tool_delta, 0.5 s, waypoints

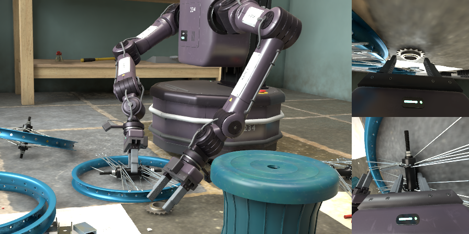R -118 426 1339, 5 86 -50, -24 50 83, 38. L -25 430 1101, -61 71 -36, 51 0 -86, 75. Camera 456, 1 18 98, 100 -4 0

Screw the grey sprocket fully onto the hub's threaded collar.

R500500500500500501462 L502500500501499501460
